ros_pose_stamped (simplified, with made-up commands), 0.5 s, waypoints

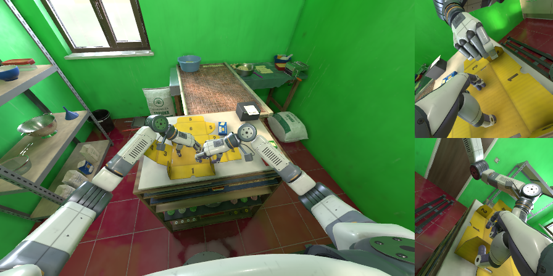R 470 -58 59, 1 32 -95, 1 95 32, 26, tips 15 19 106, 16 77 107, 6 44 74, -10 40 66, -22 39 60. L 556 18 29, 2 0 -100, 2 100 0, 72, tips 15 -5 125, 23 -92 125, 6 -91 125, -10 -40 66, -22 -39 59. Base. Head -9 46. Camera 125 -11 573, 69 -10 -72, -15 -99 0
right_pose: {position: {x: 0.4696, y: -0.0578, z: 0.0590}, orientation: {x: 0.007, y: 0.986, z: 0.164, w: 0.002}}
right_gripper: {position: 0.0264}
right_thumb: {thumb_x: 0.0146, thumb_y: 0.0191, thumb_z: 0.1057}
right_index: {index_x: 0.0162, index_y: 0.0772, index_z: 0.1075}
right_middle: {middle_x: 0.0062, middle_y: 0.0438, middle_z: 0.0744}
right_ring: {ring_x: -0.0099, ring_y: 0.0400, ring_z: 0.0662}
right_little: {little_x: -0.0217, little_y: 0.0390, little_z: 0.0601}
left_pose: {position: {x: 0.5563, y: 0.0185, z: 0.0290}, orientation: {x: 0.008, y: 1.000, z: -0.001, w: 0.009}}
left_gripper: {position: 0.0715}
left_thumb: {thumb_x: 0.0153, thumb_y: -0.0047, thumb_z: 0.1248}
left_index: {index_x: 0.0235, index_y: -0.0918, index_z: 0.1252}
left_middle: {middle_x: 0.0061, middle_y: -0.0907, middle_z: 0.1251}
left_ring: {ring_x: -0.0099, ring_y: -0.0402, ring_z: 0.0656}
left_little: {little_x: -0.0217, little_y: -0.0392, little_z: 0.0593}
base: {forward: 0.0000, left: 0.0000, turn_left: 0.000}
head: {pan: -0.149, tilt: 0.801}

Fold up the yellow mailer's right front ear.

right_pose: {position: {x: 0.4721, y: -0.0272, z: 0.0224}, orientation: {x: 0.007, y: 0.999, z: 0.045, w: 0.001}}
right_gripper: {position: 0.0297}
right_thumb: {thumb_x: 0.0156, thumb_y: 0.0151, thumb_z: 0.1064}
right_index: {index_x: 0.0162, index_y: 0.0773, index_z: 0.1075}
right_middle: {middle_x: 0.0062, middle_y: 0.0438, middle_z: 0.0745}
right_ring: {ring_x: -0.0099, ring_y: 0.0401, ring_z: 0.0654}
right_little: {little_x: -0.0215, little_y: 0.0391, little_z: 0.0602}
left_pose: {position: {x: 0.5551, y: 0.0197, z: 0.0094}, orientation: {x: 0.008, y: 1.000, z: 0.008, w: -0.001}}
left_gripper: {position: 0.0782}
left_thumb: {thumb_x: 0.0183, thumb_y: -0.0046, thumb_z: 0.1249}
left_index: {index_x: 0.0236, index_y: -0.0917, index_z: 0.1255}
left_middle: {middle_x: 0.0061, middle_y: -0.1044, middle_z: 0.1271}
left_ring: {ring_x: -0.0099, ring_y: -0.0402, ring_z: 0.0655}
left_little: {little_x: -0.0212, little_y: -0.0393, little_z: 0.0598}
base: {forward: 0.0000, left: 0.0001, turn_left: 0.000}
head: {pan: -0.146, tilt: 0.801}
